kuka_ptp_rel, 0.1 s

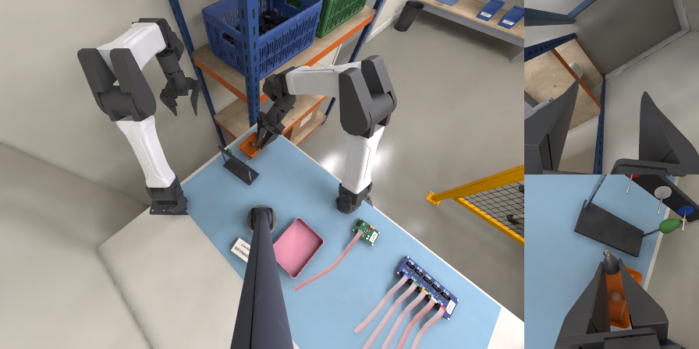R joints 36 26 95 60 45 37, 249 9 91, -43 56 -71, 16 82 55, 18. L joints 1 30 72 83 90 2, 397 295 101, -9 1 -100, -2 100 1, 75. Camera -100 0 620, 41 0 -91, 0 -100 0

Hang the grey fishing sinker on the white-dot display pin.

R: PTP_REL {A1 -0.04, A2 0.97, A3 -0.66, A4 0.78, A5 -1.26, A6 3.23}
R: GRIP(13.4)
